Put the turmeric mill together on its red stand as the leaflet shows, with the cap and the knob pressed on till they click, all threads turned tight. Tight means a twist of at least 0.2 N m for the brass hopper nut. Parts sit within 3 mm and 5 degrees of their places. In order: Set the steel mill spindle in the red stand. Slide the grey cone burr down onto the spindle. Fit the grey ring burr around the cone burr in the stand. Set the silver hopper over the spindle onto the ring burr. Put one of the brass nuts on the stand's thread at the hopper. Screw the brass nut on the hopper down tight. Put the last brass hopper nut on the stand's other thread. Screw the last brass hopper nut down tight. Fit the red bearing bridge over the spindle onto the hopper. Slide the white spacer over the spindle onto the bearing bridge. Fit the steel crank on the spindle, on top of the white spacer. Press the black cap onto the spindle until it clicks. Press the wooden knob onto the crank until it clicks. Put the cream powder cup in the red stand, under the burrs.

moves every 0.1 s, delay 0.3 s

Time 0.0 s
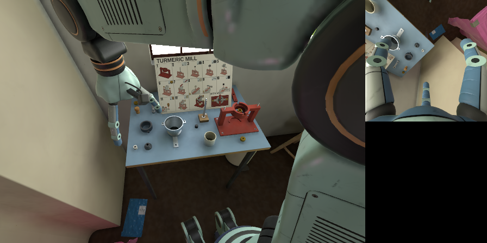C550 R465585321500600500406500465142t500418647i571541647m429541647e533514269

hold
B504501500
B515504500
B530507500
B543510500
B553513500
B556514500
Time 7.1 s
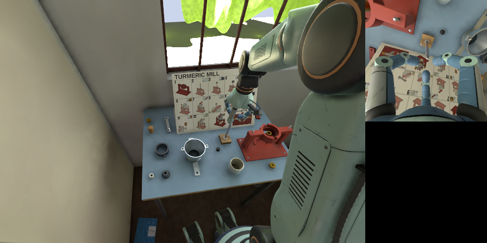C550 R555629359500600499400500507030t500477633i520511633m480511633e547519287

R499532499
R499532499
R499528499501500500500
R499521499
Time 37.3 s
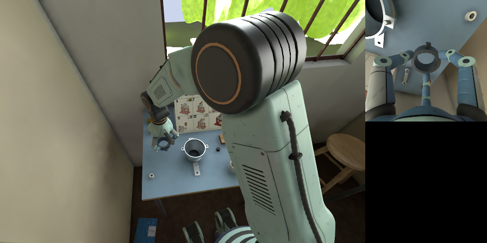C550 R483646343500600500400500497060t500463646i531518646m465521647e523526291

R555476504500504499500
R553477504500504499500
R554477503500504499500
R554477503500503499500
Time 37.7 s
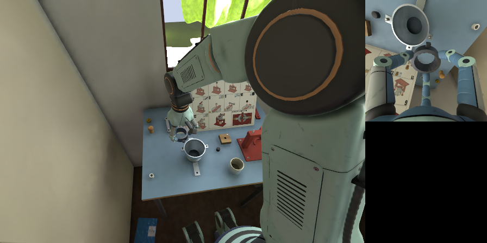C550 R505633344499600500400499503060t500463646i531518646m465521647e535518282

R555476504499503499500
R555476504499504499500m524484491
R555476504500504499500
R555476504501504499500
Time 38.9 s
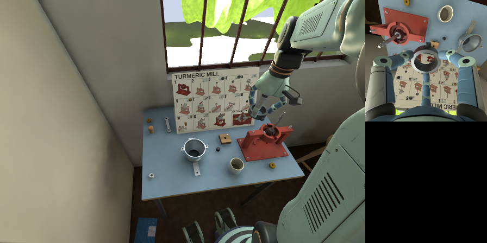C550 R576602349499600500402499521060t500463646i531518646m465520647e549513271

R532534503
R515549501
R504551500
R500544500
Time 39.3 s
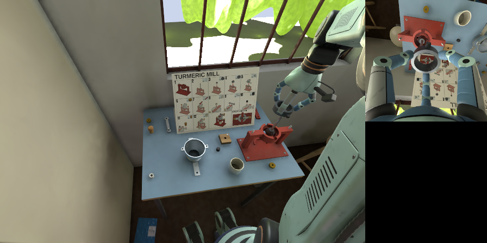C550 R595607350499600500403499525060t500463646i531518646m465520647e555515279

R499535500
R499525500
R500512500
hold
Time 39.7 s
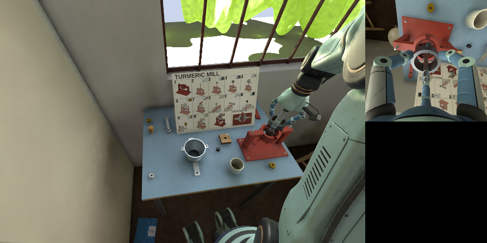C550 R597627350500600500403500525060t500463646i531518646m465520647e559519286

hold
hold
R499499500
R499501500
R499502500
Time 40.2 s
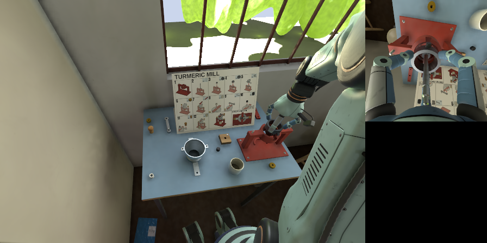C550 R597630350500600500403500525060t500463646i531518646m465520647e560520288

R500503500
R500504500i481487493m525484490
R500504500
R500504500
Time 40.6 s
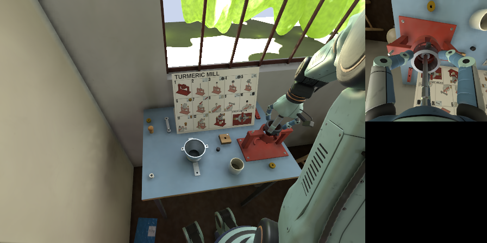C550 R597631350500600500403500525060t500463646i531518646m465520647e560520288

R500504500
R500503499
hold
hold
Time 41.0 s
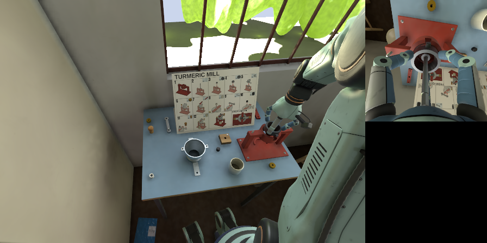C550 R597634350500600501403500525060t500463646i531518646m465520647e560521289

hold
R500500500t500509498i490493497m513491496
Rt500499500i499500500m499500500
Rt500498500i502501500m498501500
Rt500496500i504502500m496503500
Rt500494500i507504500m497502500
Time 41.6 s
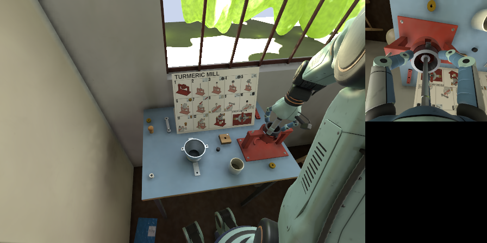C550 R597634350500600500403500525060t500463647i531518646m465520647e560521289

Ri506503500
hold
hold
hold
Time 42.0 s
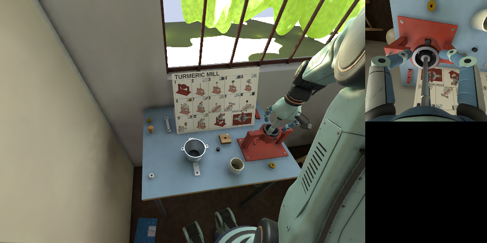C550 R597634350500600500403500525069t500458646i535521646m462522647e560521289

hold
R500486500t500488500i511506500m490506500
R500470500t500483500i514508500m486508500
R500456500t500486500i512507500
R498450500
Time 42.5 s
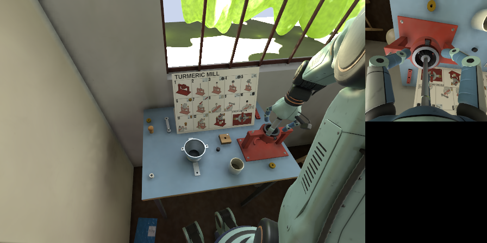C550 R597633350500600500403500525072t500456646i538522646m462522647e560520288

R490448499
R480453497500498500500
R466473495500489500500
R455497493500480500500
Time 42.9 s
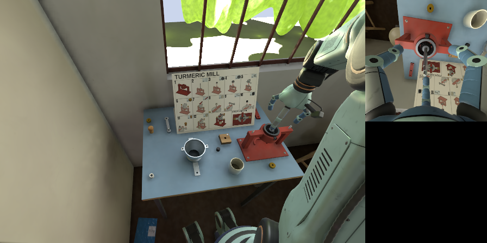C550 R596614350500600501403500525103t500440647i551530647m449530647e555516279

R449514492499479500500
R448521491499481501500
R446524491500481501500
R447524492500481501500
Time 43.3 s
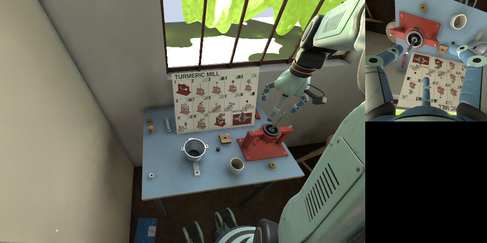C550 R580605347501600501400501505103t500440647i552530646m448530647e549512271

R447524492500481501500
R446524491500482501500
R447524491500482501500
R447524491499482501500
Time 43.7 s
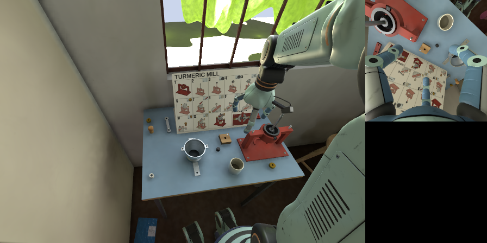C550 R556616344501600500403501476103t500440647i552530646m448530647e546512268

R447524492499482501500
R447525492500482501500
R455526493500484501500
R465527495500487501500
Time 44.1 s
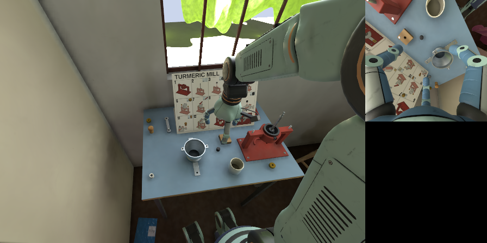C550 R533626340501600500413500450104t500440647i552530646m448530647e543513271

R479529497500492501500
R491527499
R498516499
R500505500
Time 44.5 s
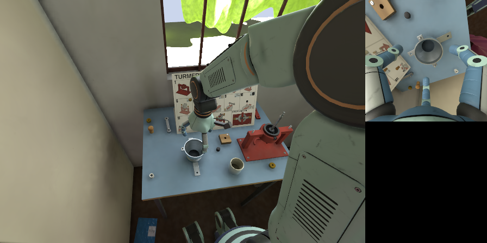C550 R515638337501600500426500432104t500440647i552530646m448530647e538516279

hold
hold
R501511500
R501522500
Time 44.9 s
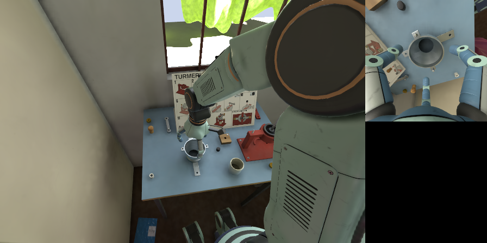C550 R514644336500600499427500432104t500440647i552530646m448530647e536518282

R501523500
R501518500
R500510499
hold
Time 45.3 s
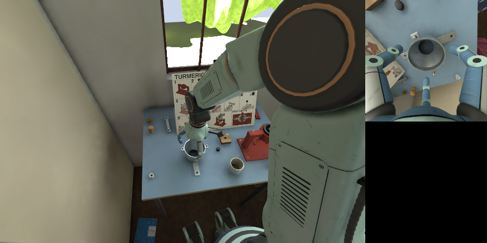C550 R514650337500600499427500432104t500440647i552530646m448530647e535520287

R500501500
hold
hold
hold
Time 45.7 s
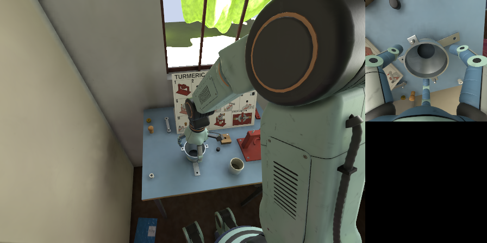C550 R514653336500600500427500432104t500440647i552530646m448530647e534521288

Rt500507500i495497500m504498500
hold
Rm504498500
Rt500501500i495497500m504498500
Rm504497500
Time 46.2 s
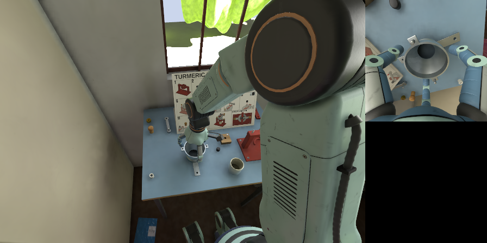C550 R514654336500600500427500432096t500445647i548528646m451529647e534521288

Rt500496500i499500500m504497500
Rt500505500i490494499m510494499
Rt500516499i478488497m521488497
Rt500524497i469483493m530484493
hold
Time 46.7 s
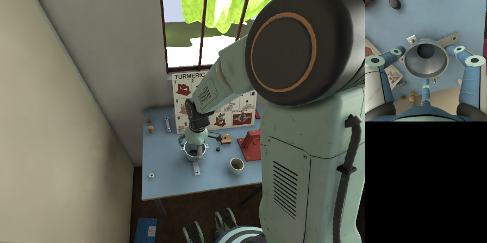C550 R514654336500600500427500432091t500445647i546526646m454525647e534521288

hold
Rt500521497
hold
Rm530485493
hold
R500494500
R500484500
R502472501
R506462501
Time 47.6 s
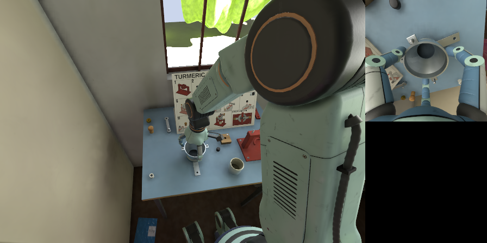C550 R515653336500600500427500432087t500447647i545525646m455525646e534521288

R512458502500502500500
R519458503500506500500
R526462505500512500500
R531469505499521500500
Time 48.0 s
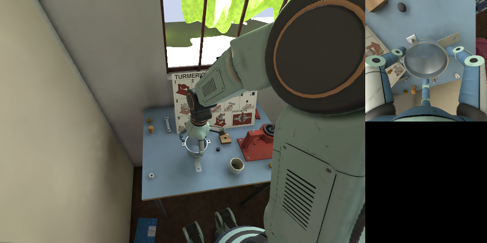C550 R516640337500600500427500432087t500447647i545525646m455525646e539516277

R535472507499526500500
R541471508500526499500
R545470508500525499500
R547470508500525499500
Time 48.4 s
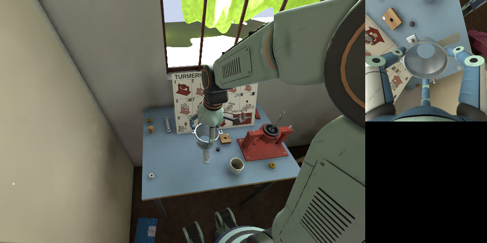C550 R528624339499600499413499452087t500447647i545525646m455525646e544512268

R547470509500525499500
R547469509500525499500
R546470508499525499500i470485493m530486493
R548469508499525499500
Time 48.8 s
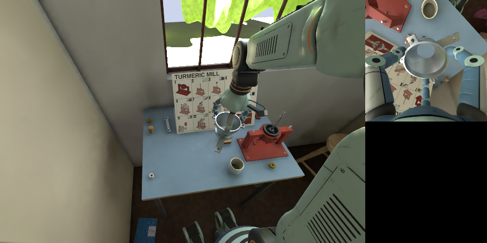C550 R548611342499600500401499488087t500447647i545525646m455525646e545511264

R548470509500525499500
R547470509500525499500
R545472508500526499500
R541477507500526499500
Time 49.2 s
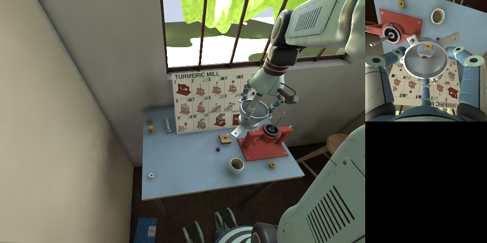C550 R568598346499600499403499526087t500448647i545525646m455525646e547511266

R537489507500523500500
R535507506500518500500
R526526505500511499500
R513542503
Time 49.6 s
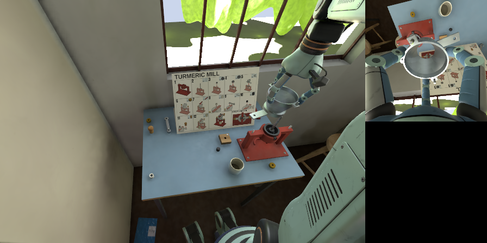C550 R587586349499600500421500561087t500448647i545526646m455525646e551513273

R503548501
R500544500
R500535500
R500527499
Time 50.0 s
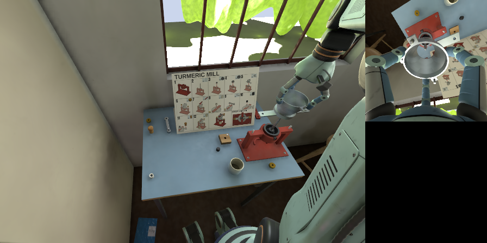C550 R597600351499600500430500571087t500448647i544526646m455525646e555515279

R499516499
R499507500
Ri469485493
R500499500
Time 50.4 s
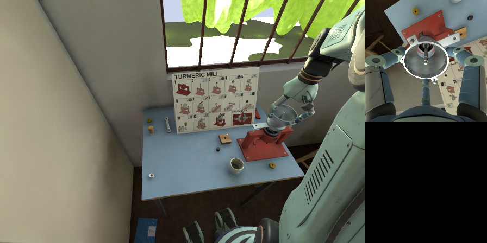C550 R597614351500600500430500571087t500448647i545526646m455525646e557517282

hold
hold
R500500500
R500501500
R500503500
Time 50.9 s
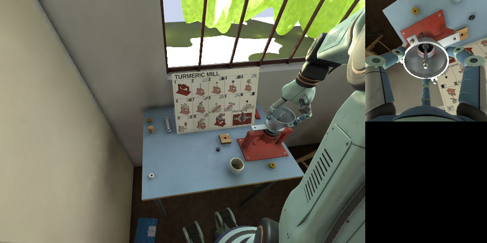C550 R597615351500600500430500571087t500448647i544526646m455525646e557517283

R500504500
R500505500
R500505500
R500505500
R500505500
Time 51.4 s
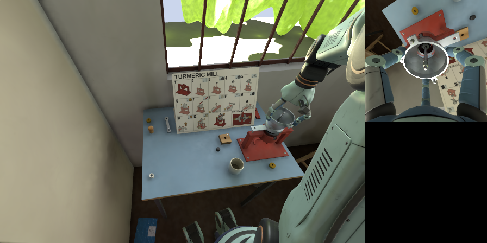C550 R597617351500600500430500571087t500448647i544526646m455525646e557517283

R500505500i469485493m531487493
R500505500500500501500
R500505500
R500505500
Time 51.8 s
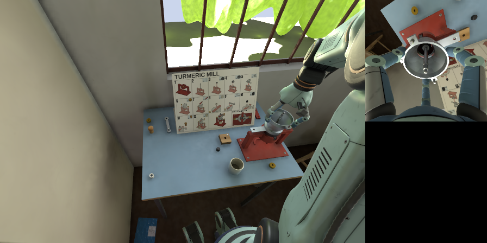C550 R597619351500600500430500571087t500448647i544526646m455525646e558518284

R500505500
R500505500
R500505500
hold
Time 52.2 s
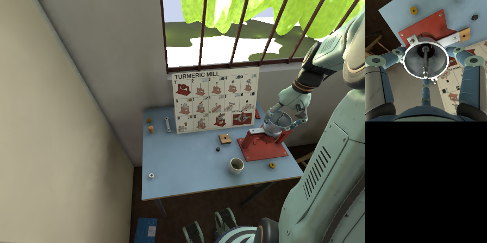C550 R597622351499600500430499571087t500448647i544526646m455526646e558518285

hold
hold
R500501500500500500500t500510499i483492498m516493498
Rt500501500i500500501m500500501
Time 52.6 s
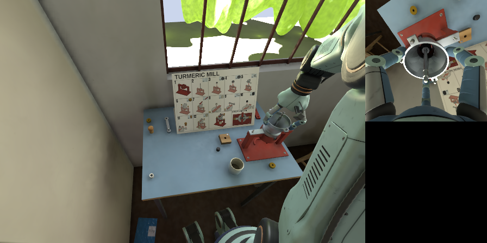C550 R597623351499600500430500571088t500448646i545526647m455526646e559518286

Rt500498500i502501500m498501500
Rt500496500i503502500m497502500
Rt500490500i508505500m492505500
Rt500490500i509505500m492505500
Rt500494500i506503500
Rt500499500m498501500
hold
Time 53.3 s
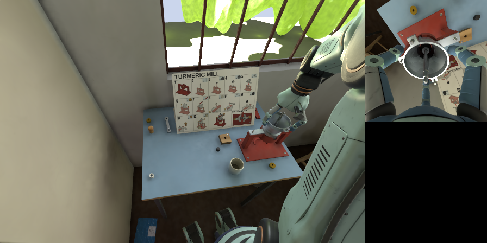C550 R597623351499600500430500571106t500438647i553531647m447530647e559519286

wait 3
R498486500t500513500i491495500m510495500
R494472501
R481469504i491494500m510495500
R465476508500501500500t500504500i490494500m510494500
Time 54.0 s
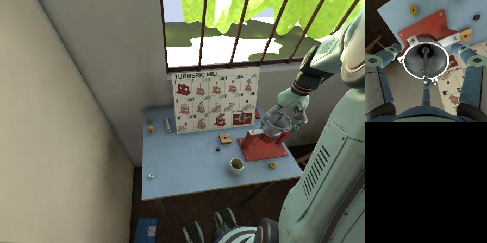C550 R596621351499600500430499571105t500440647i553531647m447530647e558518284

R453489511t500502500i490494500m510494500
R446500512t500504500i490494500m510494500
R445505512500501501500t500510500i489494500m511494500
R444506512t500512500i489494500m511494500
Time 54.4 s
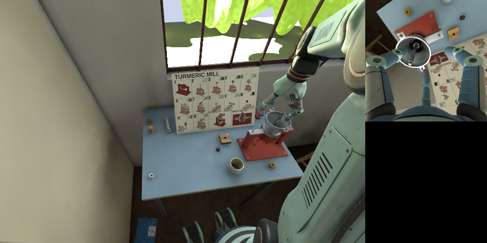C550 R583611354500600500431500572079t500450647i540523647m460523647e552516280

R444506512500501501500t500512500i489494500m511493500
R444506512500501500500t500512500i495497500m505497500
R445506512500501501500t500511500i495497500m505497500
R444506512500501501500t500505498i492495497m508495497
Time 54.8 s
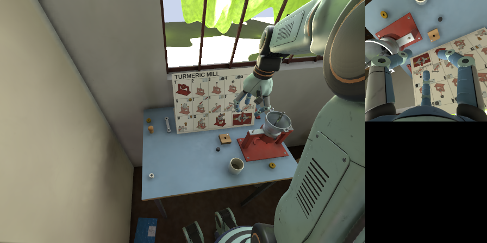C550 R558614359500600500431500573051t500463647i528516647m473516647e548516281

R444506512500501501500t500504500i497498500m502499500
R445506512500501501500t500507498i491495497m508495497
R445507512500501501500t500502501i502501501m498501501
R443507512
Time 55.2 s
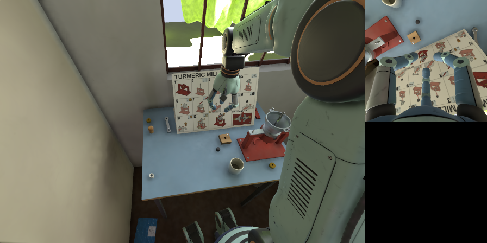C550 R534616364500600499433501574034t500472646i521512646m480512646e542519286

R445506512501501501500
R444506512t500499500
R445506512500501501500
R444506512500501501500
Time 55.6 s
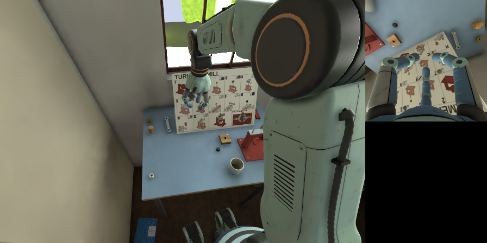C550 R509619369500600499434501575034t500475647i522512646m479512646e534524293

R445506512500501501500
R445506512500501501500
R445508512
R446513513501501500500
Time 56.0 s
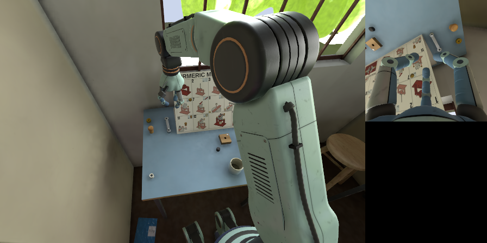C550 R485621375500600499435501576035t500474646i522513647m478513647e523534302

R453524514
R462536514500501501500
R476546514
R488551513
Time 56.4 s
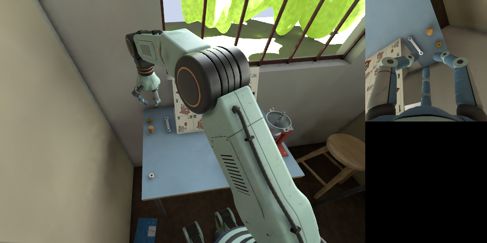C550 R462627380501600499436501577035t500474646i522513647m478513647e510550310

R495550511
R498545510
R499536508
R500528506
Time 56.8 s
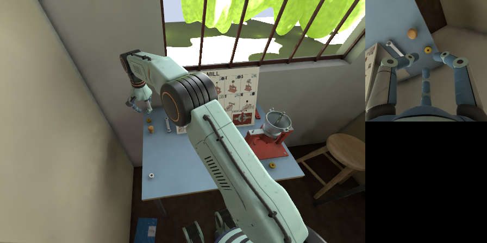C550 R455648386500600499437501577035t500474646i522513647m478513647e503567317

R500515503
hold
hold
hold
